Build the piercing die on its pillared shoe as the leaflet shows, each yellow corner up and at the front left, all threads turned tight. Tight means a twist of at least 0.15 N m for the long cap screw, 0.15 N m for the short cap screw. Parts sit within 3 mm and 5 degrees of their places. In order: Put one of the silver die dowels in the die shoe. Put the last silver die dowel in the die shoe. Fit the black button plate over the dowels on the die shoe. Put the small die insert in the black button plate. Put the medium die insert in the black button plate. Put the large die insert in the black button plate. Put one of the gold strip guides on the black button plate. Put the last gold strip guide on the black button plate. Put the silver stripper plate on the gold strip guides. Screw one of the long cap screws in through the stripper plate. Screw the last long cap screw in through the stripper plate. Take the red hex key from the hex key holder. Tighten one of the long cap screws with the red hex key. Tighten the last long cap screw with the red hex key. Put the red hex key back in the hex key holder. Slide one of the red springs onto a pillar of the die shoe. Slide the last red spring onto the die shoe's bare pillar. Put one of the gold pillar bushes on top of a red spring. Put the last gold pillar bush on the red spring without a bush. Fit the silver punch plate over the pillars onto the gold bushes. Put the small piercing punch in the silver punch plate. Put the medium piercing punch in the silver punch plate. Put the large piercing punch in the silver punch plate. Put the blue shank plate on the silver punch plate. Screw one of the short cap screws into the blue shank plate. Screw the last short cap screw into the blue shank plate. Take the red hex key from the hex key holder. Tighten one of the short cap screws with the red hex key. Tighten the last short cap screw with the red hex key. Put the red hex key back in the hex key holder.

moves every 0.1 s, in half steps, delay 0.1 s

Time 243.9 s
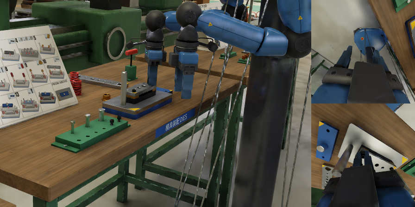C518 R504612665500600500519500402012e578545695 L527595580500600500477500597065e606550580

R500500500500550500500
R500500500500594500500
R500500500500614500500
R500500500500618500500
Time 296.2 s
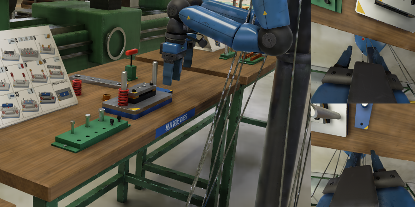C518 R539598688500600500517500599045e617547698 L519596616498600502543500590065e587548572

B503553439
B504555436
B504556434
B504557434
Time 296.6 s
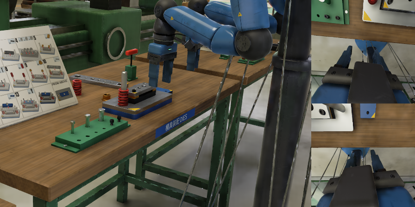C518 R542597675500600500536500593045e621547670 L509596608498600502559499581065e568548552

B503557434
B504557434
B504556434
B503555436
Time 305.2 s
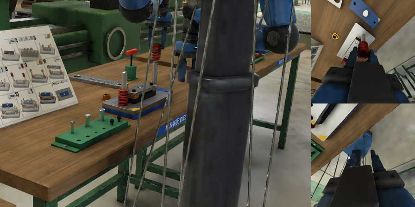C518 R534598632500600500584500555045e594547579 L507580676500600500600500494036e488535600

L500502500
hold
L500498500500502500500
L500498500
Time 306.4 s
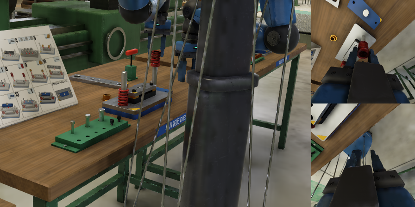C518 R534598632500600500584500555045e594547579 L506588676500600499600500493036e488536599

L500564500
L500564500
L500564500
L500562500
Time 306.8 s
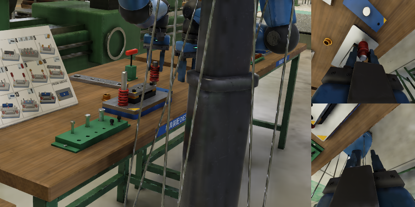C518 R534598632500600500584500555045e594547579 L506603676500600499600500493036e488536599

L500548500
L500530500
L500514500
hold
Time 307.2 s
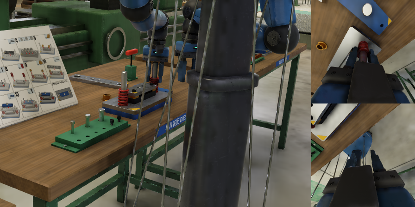C518 R534598632500600500584500555045e594547579 L506613676500600500600500493036e489534601

hold
hold
L500502500500500500510
hold
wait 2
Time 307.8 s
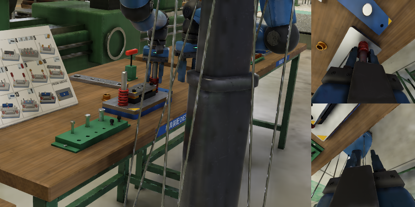C518 R534598632500600500584500555045e594547579 L506613676500600500600500493036e489534601

hold
hold
L500472500
L499448497
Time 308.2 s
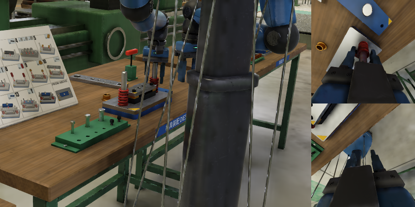C518 R534598632500600500584500555045e594547579 L506612676500600500600500493046e489534601

L500446488497500501500
L495460476493502500500
L487478462488504500500
L475496453488504500500
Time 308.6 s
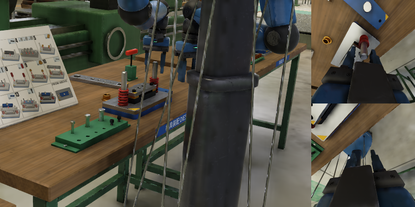C518 R534598632500600500584500555045e594547579 L506602673500600497600500492046e488537598

L452510455494500499500
L431516467497492498500
L411520485500482500500
L398526500504478500500
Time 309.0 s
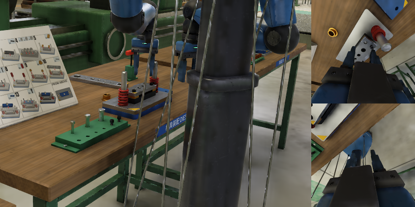C518 R534598632500600500584500555045e594547579 L494604665501600493600499496046e483542591

L394532510506476501500
L398536512505474503500
L412542511507478504500
L431546506507484504500
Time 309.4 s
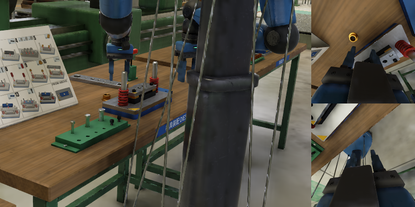C518 R534598632500600500584500555045e594547579 L471611667501600497599500514046e475543589

L457544502506492501500
L478538501
L493526500
L499514502
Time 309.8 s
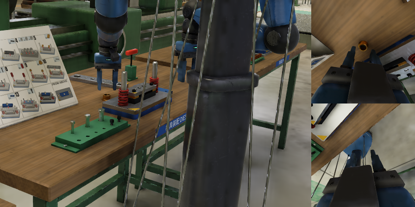C518 R534598632500600500584500555045e594547579 L462621667500600500598500519046e471542590

hold
hold
hold
hold
L502510501500498500500
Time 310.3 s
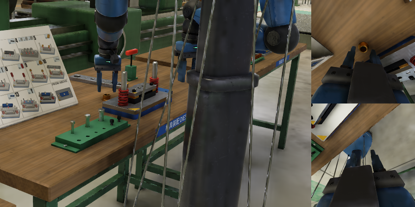C518 R534598632500600500584500555045e594547579 L463622667500600500598500519046e471542590

L502520501
L502524501
L502524501
L500518500
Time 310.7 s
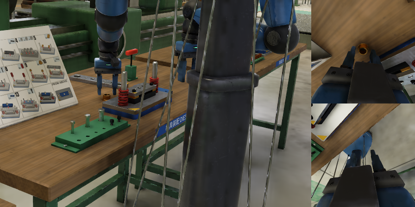C518 R534598632500600500584500555045e594547579 L463626667500600500598500520046e471541592

L500510500
L500504500
L500502500
hold
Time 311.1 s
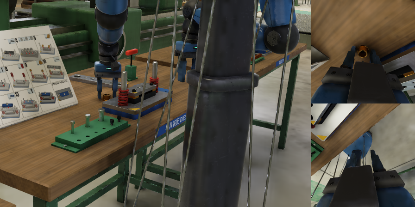C518 R534598632500600500584500555045e594547579 L463628668500600500598500520046e471540594

L500500500500500500460
L500498500500500500460
L500498500500500500460
L499500497500500500460
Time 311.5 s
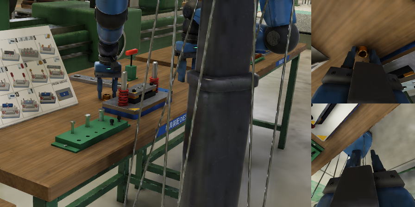C518 R534598632500600500584500555045e594547579 L463628668500600500598500520036e471540594

L499500497500500500471
hold
L500500500
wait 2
L500490500
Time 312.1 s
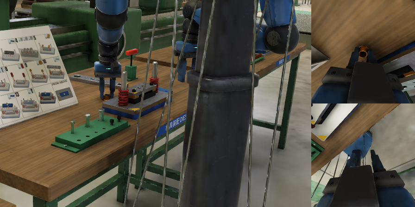C518 R534598632500600500584500555045e594547579 L463628667500600500598500520027e471540593

L502472501
L510442503500502500500
L523416504500504500500
L542410508499510502500
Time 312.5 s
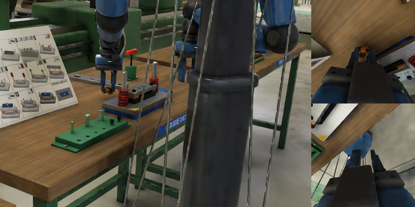C518 R534598632500600500584500555045e594547579 L464622668500600500598500520027e471542591

L560410512499516502500
L574414516498520499500
L582418518498522499500
L588420520500524500500
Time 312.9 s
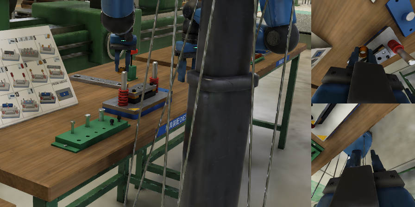C518 R534598632500600500584500555045e594547579 L478600671500600500600500507027e476542590

L589422518500524500500
L585436517498522499500
L579454516498520499500
L563482512500518500500
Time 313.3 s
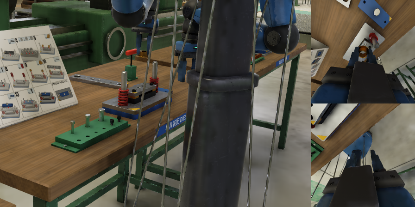C518 R534598632500600500584500555045e594547579 L497585675500600500599500489027e483538596

L546506509500514500500
L528520507
L514524504501502498500
L506518501
